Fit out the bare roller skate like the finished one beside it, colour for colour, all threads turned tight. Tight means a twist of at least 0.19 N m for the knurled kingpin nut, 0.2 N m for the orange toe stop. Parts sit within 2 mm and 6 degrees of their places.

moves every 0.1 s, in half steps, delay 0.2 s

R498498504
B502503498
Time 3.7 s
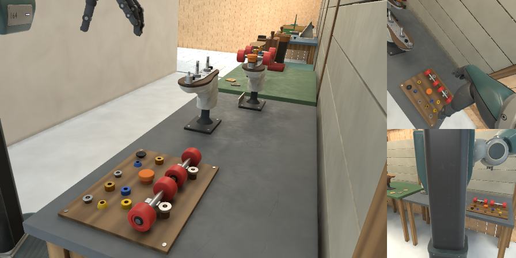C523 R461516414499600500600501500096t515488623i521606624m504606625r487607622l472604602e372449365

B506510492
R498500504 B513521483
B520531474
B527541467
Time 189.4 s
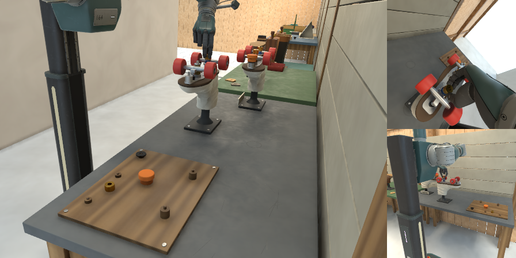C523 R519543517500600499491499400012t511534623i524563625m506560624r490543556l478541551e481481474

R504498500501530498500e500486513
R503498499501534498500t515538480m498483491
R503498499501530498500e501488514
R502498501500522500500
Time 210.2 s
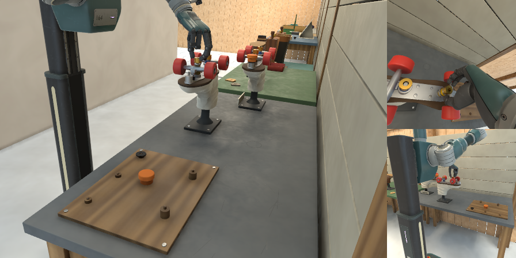C523 R510541492499600500586500448030t515524624i524570625m506570625r490540565l479539559e454455439

R500498500501396498500
R500498500501408498500e445508455
R501498503500418500500
R503500504500426500500
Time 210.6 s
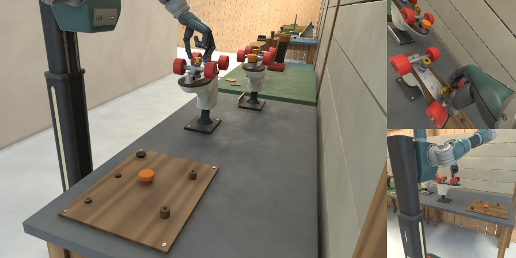C523 R510541492499600500599501517030t515524624i524570625m506570625r490540566l479539559e441458426

R503500504501432498500
R503498499501438498500e489550469
R500498500499438497500e494588460
R498500499498430499500e504616463
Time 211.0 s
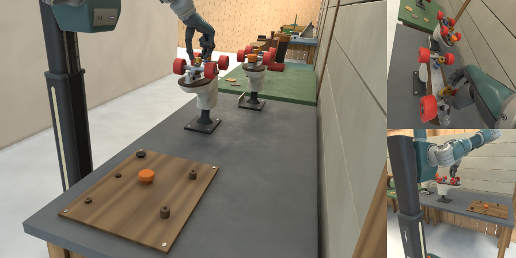C523 R510541492500600500580500561030t515524624i524570625m506570625r490540566l479539559e437461423

R497500501498422499500e513628475
R499500502500414500500e528618494
R496502503500404500500
R498500504498400499500
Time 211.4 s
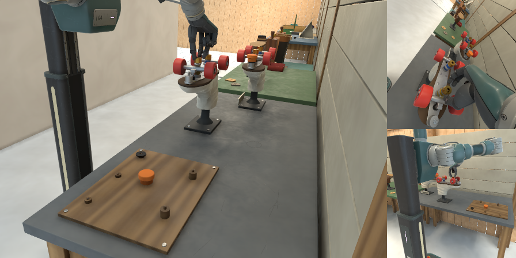C523 R510541491500600500539500592030t515524624i524570625m506570625r490540566l479539559e440484418

R499500506498412499500
R500500504500434500500e545512535
R499504502500454500500
R497506501498470499500
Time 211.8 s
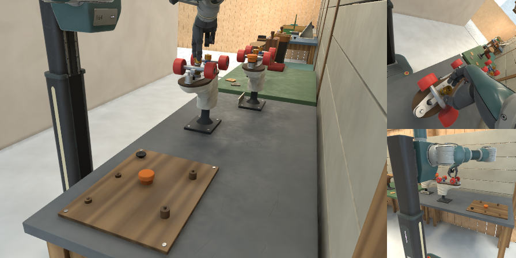C523 R510541492500600500481500598030t515524624i524570625m506570625r490540566l479539559e451491425

hold
R498502504
hold
R498500504500500500500
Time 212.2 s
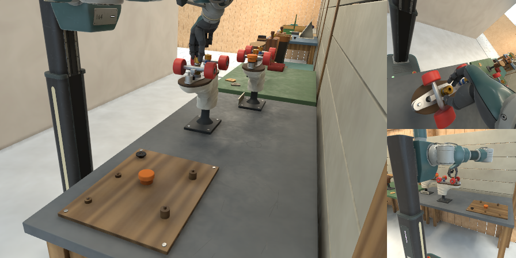C523 R510542492500600500468500595030t515524624i524570625m506570625r490540566l479539559e453492427

Rt500501500i499499500m500499500
Rt500505500i499495500m500495500
hold
R499500502500502500500t500505500i500495500m500495500
R499500502500504500500t500504500i500495500m500495500
R499498502500512500500t500501500i500497500m500498500
R499498502500524500500t501517494i499491497m499492496r500500498l500500499
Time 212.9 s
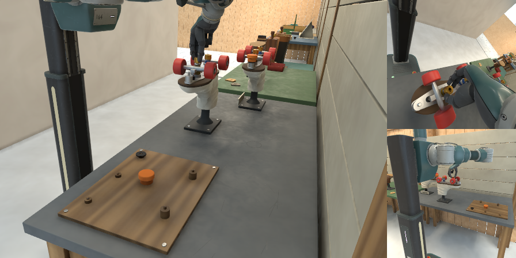C523 R510542492500600500468500595021t516529624i523565625m506564625r490540566l479539559e453492427

R499500502498554499500t503533486i498484494m499486493r500500497l500500497e463490471
R499500502498588499500t505539481i497481492m499483491l501500497
R498498504500602500500t505538480i497480491m499483491r500500497e437468457
R498496504503598499500t505539480i496479491m499481491r500500497l501501497e444450468
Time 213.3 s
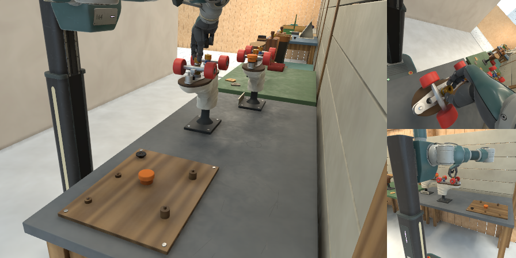C523 R510542492500600499494501600015t515532624i524563625m506562624r490540564l479539558e446490421

R500496504501590498500t505537481i496480492
R500496504501584498500t504535483i496481493m501482492r500500497
R501498503502578501500t504532485i497482493m501484493r500500497l500500498
R500498504502576501500t503528488i497485494m501487494l500500498e495478502
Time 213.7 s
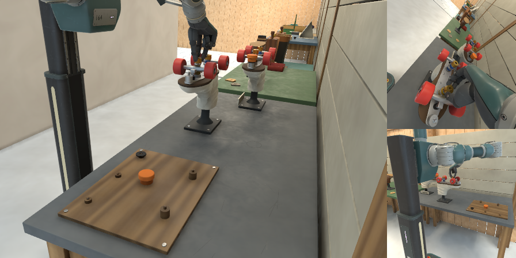C523 R510542492500600499557501582014t516532624i524562625m504561624r490540561l479540554e437480417

R498498504499578502500t502524490i497487495m499489495r500501497
R500498504500582500500t501521492i497489496m500490496l500501499
R500498504500588500500t501519493m500491496l500501499
R501498503500600500500r499501499
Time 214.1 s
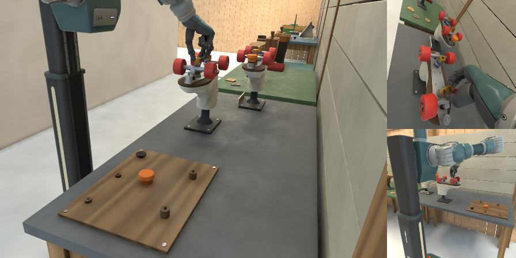C523 R510542492499600500591501542015t516532624i524563625m506562625r490541558l479540552e438476418

R501498503500612500500t502522492m499490495l500501499
R501498503500620500500t502526490i498487495m499488495r499501499
R501498503500622500500t503528489i498486495r500502499e588496578
R501498503500622500500t503530487i497485494m500487494e582496584
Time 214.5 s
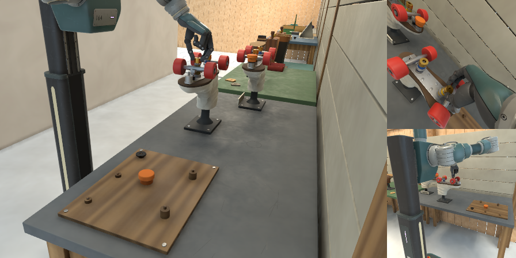C523 R510542492500600500593500463016t516531624i524562625m506562624r490542556l478541551e451476427

R499500502499620502500e570478589
R499500502501620503500i497486495e553440596
R499498502501620503500e541434594
R499498502499622502500e533456583
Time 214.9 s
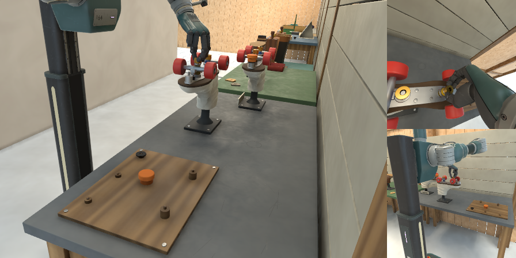C523 R510542492500600500545500411015t515531624i523562625m506562624r490543556l478542551e466471445

R497500501501618503500e526478566
R496500503502598501500t503529488e515464562
R496500503502574501500e501428580
R496498503502552501500t503528489m500488495e493422582
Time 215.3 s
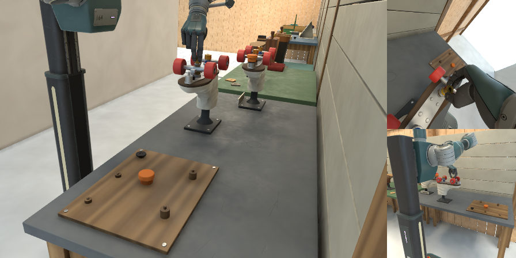C523 R510542492500600500467500406015t515531624i524562625m506562625r490543556l478542551e471462459

R498498504500534500500e493446564
R498498504500518500500
Rt502526490i498486495
Rt502525490
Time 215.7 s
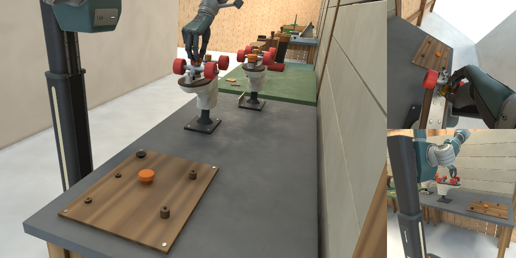C523 R510542492500600499438499422015t516531624i524562625m507562625r490543556l478542551e470451472

Rt502525491m499489495
Rt502524491i497487495
Rt501512496i498494498m500494498
R497498501501498498500t500500499i500500501m501500500
R497496501501494498500t500499500i500501500m501501500
R497492501500488500500t500499500i500501500m500502500e498502490
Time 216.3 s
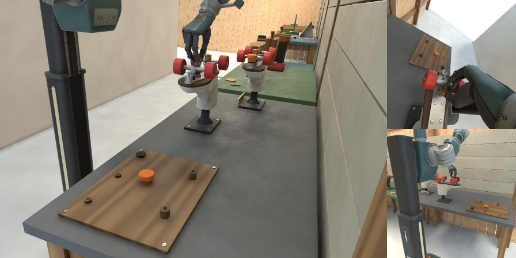C523 R510542492500600499437499422016t516531624i524562625m506562625r490543556l478542551e470451471

R499494502500464500500t500499500i500502499m500502500e496500486
R499496502500428500500t500498500i500503500m500503500e491504466
R496498503500402500500t500495500i500506500m500506500r500498504l500499503e486510445
R496498503500392500500i499505500r500499503e484522428
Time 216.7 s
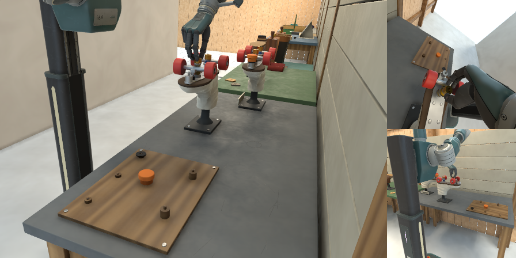C523 R510541492500600500451500413021t516528624i525564625m507565625r490543556l478542551e468451468

R499500502498392499500t499497500r500498507l501498506e479526421
R502498501499392497500r500500504e472526417
R501498503499392497500r500500504l500500503
R499498502499392497500r500500502l500500502
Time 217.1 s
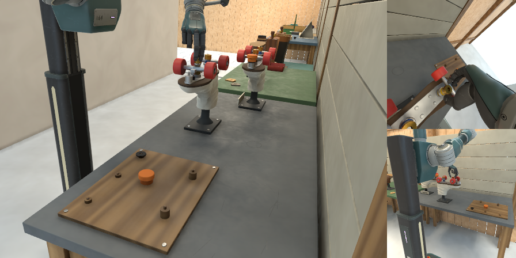C523 R510541492499600500523500403031t515524624i524570625m507570625r490541561l478540555e464455453

R498500504498392499500r500500502l500500502e441500423
R499498502498392499500
R499498502498392499500r500499501e429512421
R499498502500392500500r500499501
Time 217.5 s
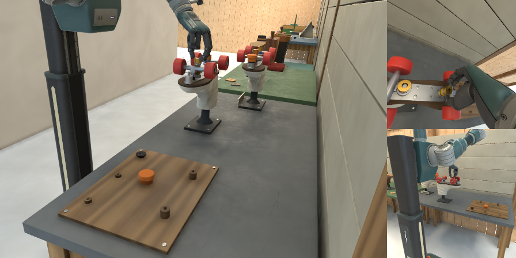C523 R510541492499600500584500445031t515524624i524570625m507570625r490541564l478539558e453456437

R499498502500400500500e436512441
R500498500501412498500r500500501
R502500501501422498500r500500501
R502500501500428500500
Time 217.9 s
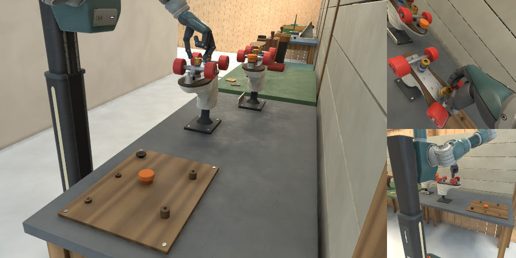C523 R510541492499600499599501514031t515524624i524570625m507570625r490540565l478539559e440458426

R502498501500434500500
R501498503501436498500e493556471
R501500503501436498500e498600461
R498502499498428499500e507624465
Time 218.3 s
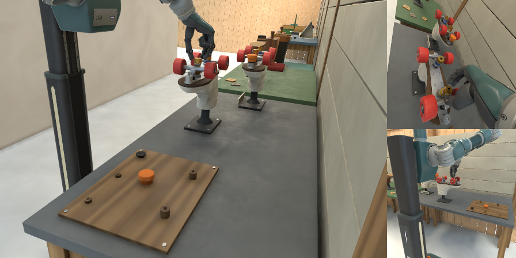C523 R510541492499600500581501559031t515524624i524570625m507570625r490540566l478539559e437462422

R498500499498420499500e520624483
R497500501498412499500e533608502
R498500504500402500500
R500498504500404500500
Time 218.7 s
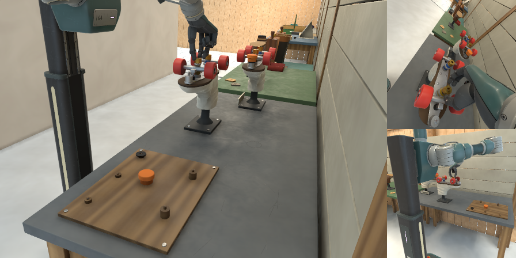C523 R510541491500600500542500591031t515524624i524570625m507570625r490540566l478539559e441485418

R499500506500418500500
R498502504498440499500
R496508503498458499500e529502522
R497506501498476499500
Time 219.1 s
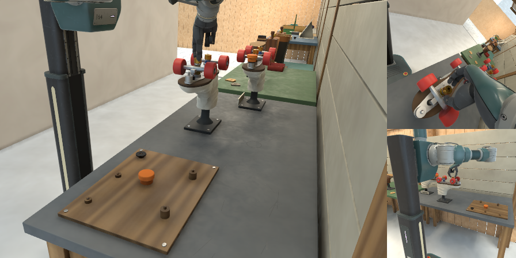C523 R510541492499600501482499598031t515524624i524570625m507570625r490540566l478539559e451492425

R499504502498490499500
hold
R498500504500500500500
hold
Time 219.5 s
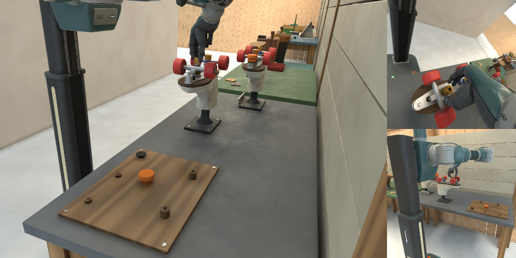C523 R510542492500600500468500595031t515524624i524570625m507570625r490540566l478539559e453491427

Rt500502500i500498500m499497500
R499500502t500507500i500493500m499495500
Rt500509500i500491500
R499500502500502500500t500503500i500496500m500495500
R498500504500506500500i500501500m500495500
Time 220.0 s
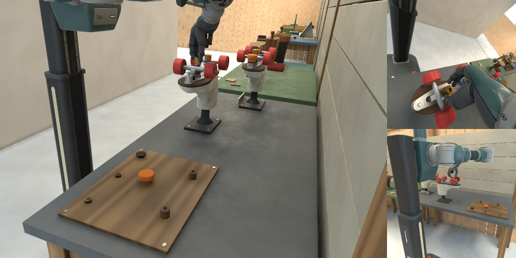C523 R510542492500600500468500595024t515527624i524566625m506567625r490540566l478539559e453491427

R498500504500516500500t500498500i500501500m500498500
R499500502500530500500t502516495i499491497m500494497r500500499
R500500500498564499500t503529489i498484495m500489494r500500497l501500497
R499498502500594500500t502521493i498489497m500491496e439476456
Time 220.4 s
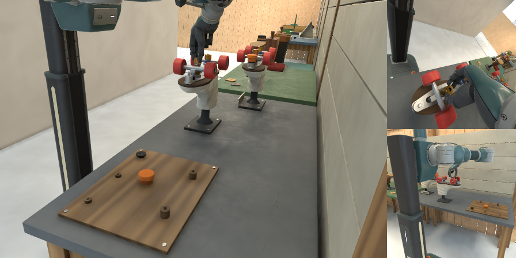C523 R510542492500600500475500597021t515528624i524565625m506564626r490540566l478539559e451492425

R498496504501602498500t502521493i497488497m499490496r500500497e437456460
R498496504501596498500t504525490i497486495m499487494r500500497l501500498
R501498503500588500500t505531486i497482493m499484492l500500498e463444485
R501498503502582501500t505528488i497484494m500486494r500500497l500500498
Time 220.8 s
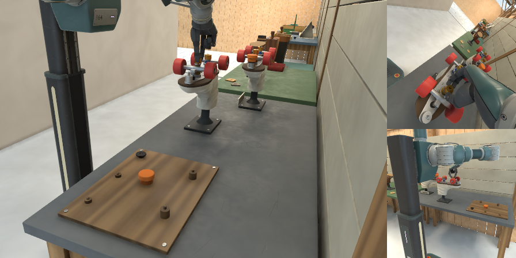C523 R510542492500600500534500594016t514532623i524562625m506563625r490540563l479540556e440485418

R501496503502578501500t505529488m500486494r500500497l500500498
R501498503500576500500t505530487i496484494l500501498e497486501
R501498503500580500500t504523491i497487495m500490495r500501497l500501498
R501498503500584500500l500501498
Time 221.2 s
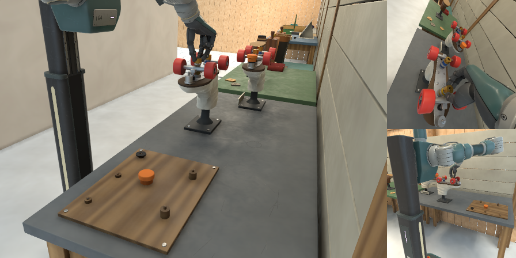C523 R510542492499600500579501561015t514532624i524562625m506562625r490540559l479540554e437476417

R501498503500592500500t505526490i498485495m500489495
R501498503500604500500t505528488i498484494m500488494r499501499l500501499
R501498503500614500500
R501498503500620500500t504527489m500488495r499501499e585490570
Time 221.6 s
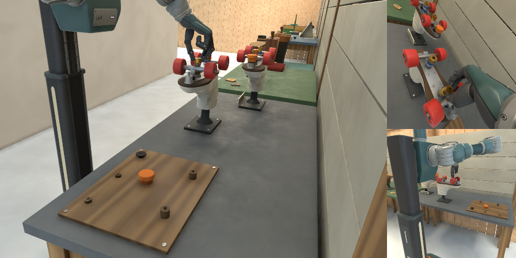C523 R510542492499600500600501506015t515532624i524562625m506562624r490541557l478541551e444477422

R501498503500620500500t504526489i496486495m499489495r500502499
R501498503499620502500e579494585
R499500502499620502500t505525490i497487495e567468592
R499500502499622502500e551432600
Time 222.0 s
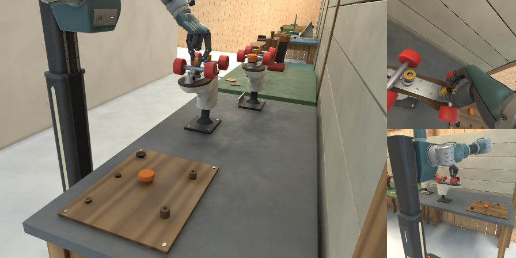C523 R510542492500600501573500432015t514532624i524561625m506562624r490543556l478542551e461476436

R497498501499622502500t506526490i498486495e540442591
R497498501501622503500e530466575
R497500501501612503500e521478559
R496500503501590503500e508446570
